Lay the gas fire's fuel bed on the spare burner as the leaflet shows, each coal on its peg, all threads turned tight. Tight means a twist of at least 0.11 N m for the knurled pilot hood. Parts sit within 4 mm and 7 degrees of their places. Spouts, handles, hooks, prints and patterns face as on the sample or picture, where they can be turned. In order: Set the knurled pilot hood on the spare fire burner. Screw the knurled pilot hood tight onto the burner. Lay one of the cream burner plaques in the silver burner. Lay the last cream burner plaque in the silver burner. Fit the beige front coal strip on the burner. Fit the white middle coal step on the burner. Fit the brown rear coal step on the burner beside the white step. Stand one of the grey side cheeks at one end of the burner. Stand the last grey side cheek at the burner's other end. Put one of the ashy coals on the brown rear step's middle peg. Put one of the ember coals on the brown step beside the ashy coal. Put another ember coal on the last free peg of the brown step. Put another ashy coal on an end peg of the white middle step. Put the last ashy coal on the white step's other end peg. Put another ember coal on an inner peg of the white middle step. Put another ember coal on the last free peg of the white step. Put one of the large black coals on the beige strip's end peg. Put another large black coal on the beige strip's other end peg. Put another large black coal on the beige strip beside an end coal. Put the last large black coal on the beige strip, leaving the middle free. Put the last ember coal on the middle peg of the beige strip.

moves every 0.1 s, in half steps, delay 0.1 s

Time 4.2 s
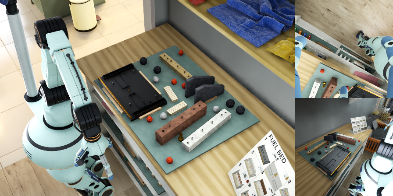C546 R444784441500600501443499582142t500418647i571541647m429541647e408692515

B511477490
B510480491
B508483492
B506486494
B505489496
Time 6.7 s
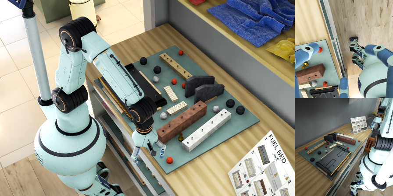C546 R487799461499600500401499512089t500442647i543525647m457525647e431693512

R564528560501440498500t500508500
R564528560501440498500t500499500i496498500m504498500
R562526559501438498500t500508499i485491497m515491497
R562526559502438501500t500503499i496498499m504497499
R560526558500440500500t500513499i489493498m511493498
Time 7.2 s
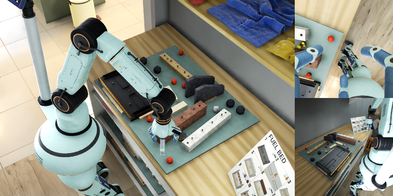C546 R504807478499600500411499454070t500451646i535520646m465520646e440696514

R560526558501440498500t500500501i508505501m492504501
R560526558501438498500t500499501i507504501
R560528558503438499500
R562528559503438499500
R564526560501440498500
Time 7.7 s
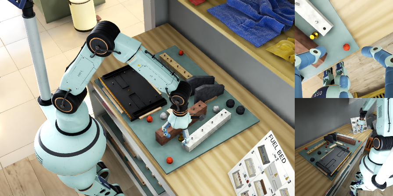C546 R521814494499600500452500412076t500454647i539523646m460523646e452702517

R564526560501440498500
R565528562501438498500
R568530564501438498500
R570532565500440500500
R570534565500440500500
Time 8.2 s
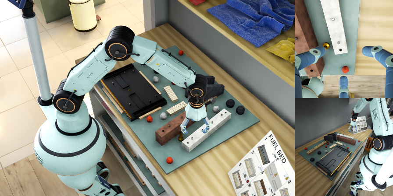C546 R539822511499600500508500400077t500454647i540523646m459523646e465711522

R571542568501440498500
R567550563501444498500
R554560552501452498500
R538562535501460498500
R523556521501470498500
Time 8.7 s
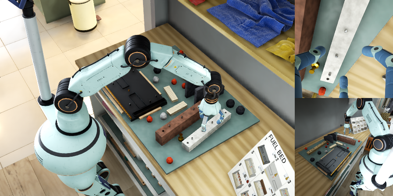C546 R556836527499600500556500417077t500454647i540523646m459523646e480727528

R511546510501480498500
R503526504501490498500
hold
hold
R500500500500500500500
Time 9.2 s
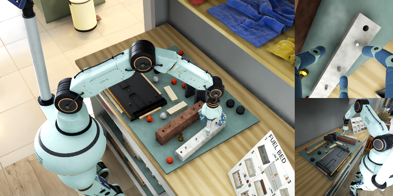C546 R558844529500600500567500425077t500454647i540523646m459523646e485734530

hold
hold
R492480498501490503500t500506500i495497500m505497500
R482464495500478504500t500512500i490494500m511494500
R471462492501472507500t500512499i490494500
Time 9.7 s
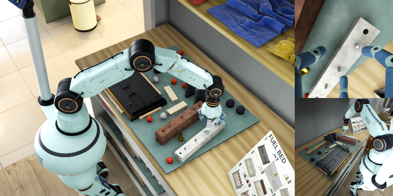C546 R557841529498600500571501429073t500456647i538522646m461522646e484733530

R461474489500470509500t500513499i490494500m510494500
R456484489500468509500t500513500i490494500m510494500
R454490488502466510500t500511500i490494500m510494500
R456494489502466510500t500503500i495497499m505497499
R456498489502468510500t500511496i485491494m515492494
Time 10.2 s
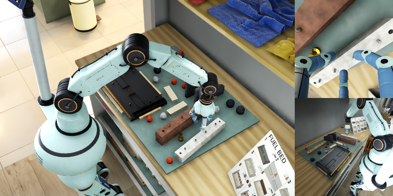C546 R546835526491600500588508454036t500475647i523513647m476513647e479726529

R458502490503468511500t500503499i496498499m504498499
R461504489504468509500t500510497i489494496m511494496
R458510490504468509500t500499501i501501502m498501502
R456518489503468511500t500496502i504502503m496502503
R462526492504468509500
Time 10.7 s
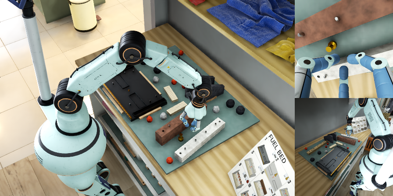C546 R534837523483598499597517483018t500482644i514508644m485508644e476722528

R465534493506468510500
R473538495504474509500
R482536495504480506500i501501500
R492522498
hold
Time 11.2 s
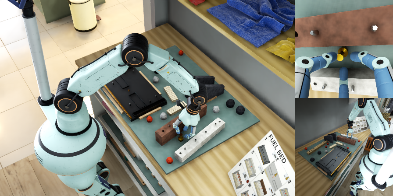C546 R526845522476597498597524508029t500477647i520511647m480511647e478724527

R500500500500500500500
hold
R500502500t500505500i495497500m505497500
R496506495
R491512491t500505500m505497500
R492518494t500505500i495497500m505497500
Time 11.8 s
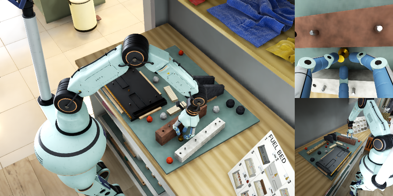C546 R526847521476597498597524508021t500481647i516509647m484509647e478725527

R494524499t500499500i495497500m505497500
R496524500t500499500i495497500m505497500
R496518500i495497500m506497500
R496512498i499499499m506497499
R496510498m506497499
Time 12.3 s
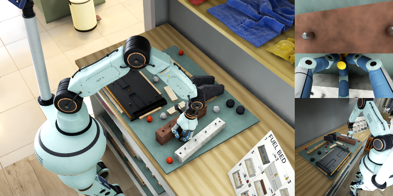C546 R524851521477597498597523508013t500481647i511506647m490505648e480726526

Rt500501500i498500499m505498499
Rt500507497i489496495m509495494
Rt500515493i479490488m519490487
Rt500521488i470485479m528485477
Rt500521487i469484476m529485476
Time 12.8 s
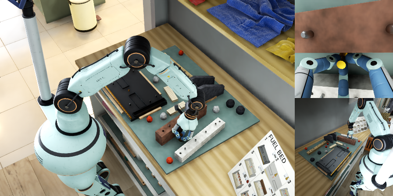C546 R525852521477597498597523508007t500485645i511504646m493503646e480727526

R494506499i472485479m527486478
R494486499t500520488i472485478
R494462499
R498430499t500517491i475485481m523487482
R495412504t500512494i480488487m518490488
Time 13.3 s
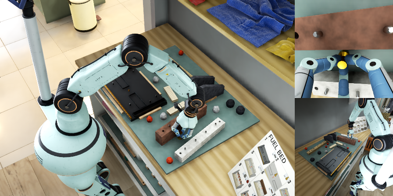C546 R524846520477597498597524508004t500487644i510504645m494503645e478724526

R482416522500498500500t500515492i477486484m521489485
R467434542499496502500t500517490i475485480m524487481
R453462561499496502500t500520488i472484477m526486478
R440486577500496500500
R438498583502494501500i472483477
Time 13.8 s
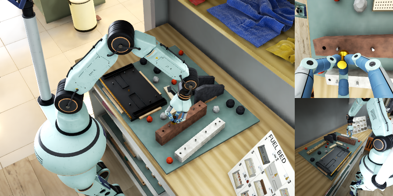C546 R515829531477597497597523510004t500486645i510504646m494502645e466711531

R438502583502494501500
R436506582502494501500
R436506582502494501500
R438504583499494502500
R438504581499494502500
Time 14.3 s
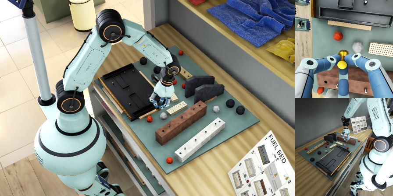C546 R498830554477597496596523516004t500486644i510504646m494502645e456705541

R436504582502494501500
R436504582502494501500
R437506580502494501500
R438506583502494501500
R438504583502494501500i473482477m525486480
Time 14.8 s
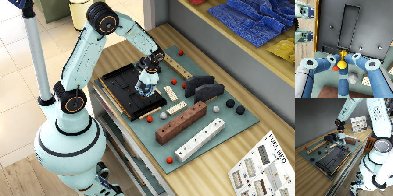C546 R480831576477597494595524522004t500486644i510504646m494502645e448703551

R438506583502494501500
R438514583502494501500
R441524576502494501500
R453536561
R465546547502498501500
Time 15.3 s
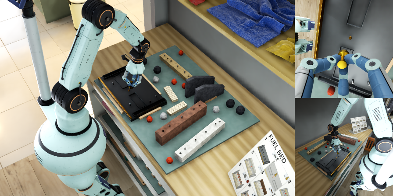C546 R463836598478597493593523527004t500486645i510504646m495502645e442704562

R479546528502498501500
R491540513502498501500
R498522504i473481476m525487480
Rt500514493i478484483m519490487
Rt500513493i480485484m517491488
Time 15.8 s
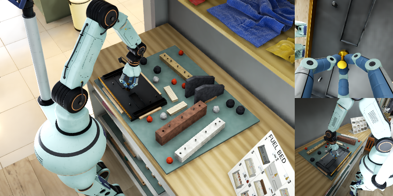C546 R459845603477597493593524529004t500486645i510503646m495502645e445710571

hold
R501500498
R503506495503500490500
R504510493505500482500
R501512494t500516492i478486484
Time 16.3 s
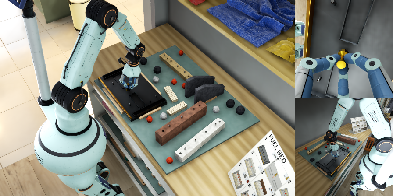C546 R460845603482598495594519529005t500485645i511502645m495501645e444710570

R502514496500500496500t500519490i476485481m520491486
R504516497t500521488i472488479m525488479
R502520496t500522488i470488478m526487478
R502522496
R502524496
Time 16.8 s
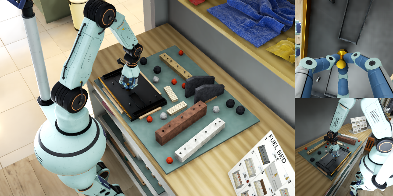C546 R460846602485599496594515529005t500484645i511501645m496500644e443708570

hold
R500524496
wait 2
R500520496
R500514496
R500508496
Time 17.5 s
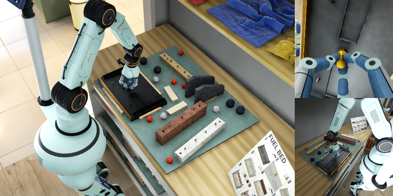C546 R460846602485599496594515529004t500484645i511501645m496500644e443709569

R500502496
R501502498
R501502498
hold
Rt500518490i473487480m523488480
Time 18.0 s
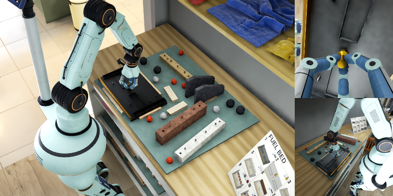C546 R460845602485599495594515529004t500485645i510503645m496501645e443708569

R500502500500498500500t500515492i477488484m520489484
R503504499504484500500t500513493i478489486m518490486
R505506498512472499500
R505508498513466500500
R503508499512468499500t500515493i476488484m519490485
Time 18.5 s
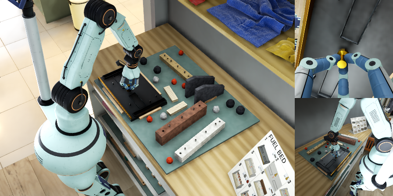C546 R461846602486599499589513543004t500485645i511503646m496501645e443708569

R504506500507480499500t500519490i474488481m520490483
R504506497503492499500t500521488i472486478m523489480
Rt500522487i471486477m524489480
R504506497500500500500
Rm523489481
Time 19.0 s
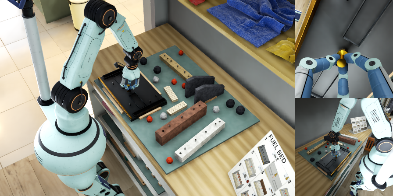C546 R461847602486599502583511555004t500484645i511502646m497500643e444708568

hold
R503506499500500500500
R505512498501500503500
R508516497504500505500
R505520498i470487478m523489480
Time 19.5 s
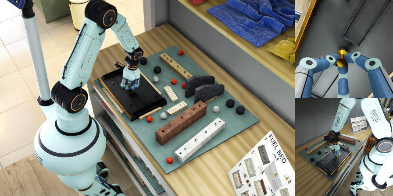C546 R461847602484599503583511555004t500484645i511501645m498499643e444708568

R505524498
R503526499
R503528499
hold
Rt500522488i469489480m520491483
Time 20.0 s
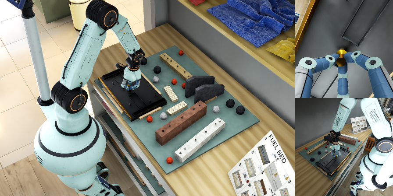C546 R461847602483598506583511555005t500484645i513500644m499498642e446709568

Rt500518491i473492485m516493488
Rt500514493i478495489m512496492
Rt500510496i483497494m507499496
R501522498t500509497i485499495m505500498
R501516498t500507498i487500497m503501499
R501510498t500505499i490502499m500503501
R501504498
hold
